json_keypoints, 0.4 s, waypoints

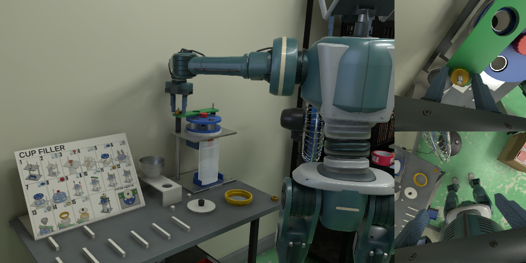R 288 -12 674, 0 0 -100, 0 -100 0, 110. L 391 622 335, 0 0 -100, -26 -96 0, 40. Base. Camera -1196 254 705, 95 17 -27, 18 -98 3
{"right": {"points": [287.9, -12.0, 793.7, 287.9, 53.1, 673.7, 287.9, -76.9, 673.7]}, "left": {"points": [391.6, 621.1, 455.0, 383.6, 592.6, 334.9, 399.3, 650.5, 335.1]}, "base": [0.0, 0.0, 0.000]}

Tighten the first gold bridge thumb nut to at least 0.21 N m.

{"left": {"points": [391.3, 621.4, 454.8, 409.9, 597.9, 334.8, 372.9, 645.2, 334.8]}, "base": [-0.2, 0.2, 0.000]}
